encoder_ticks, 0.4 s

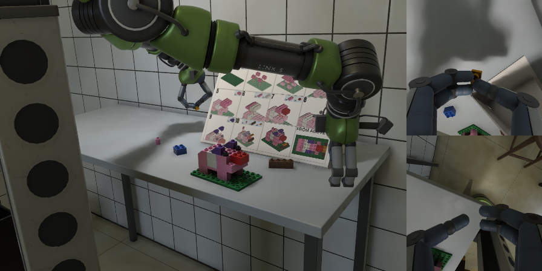R joints 29 -14 90 42 -72 91, 367 -296 817, 0 0 -100, -66 -75 0, 14, tips 0 -16 129, 12 15 130, -12 15 130. L joints 34 0 78 45 -66 105, 450 371 827, 2 -11 -99, 88 -47 7, 0, tips 0 7 127, 12 -9 130, -12 -9 130. Torso joints 786. Base. Camera -187 -724 1138, 49 81 -31, 85 -53 -6
2372,1892,3077,2521,1231,3083,14,0,-16,129,12,15,130,-12,15,130,2439,2051,2931,2558,1299,3237,0,0,7,127,12,-9,130,-12,-9,130,786,0,0,2048

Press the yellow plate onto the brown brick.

2372,1892,3077,2521,1231,3083,13,0,-16,129,12,15,131,-12,15,130,2428,2028,3012,2571,980,2904,0,0,0,123,12,-5,127,-12,-2,126,786,0,0,2048
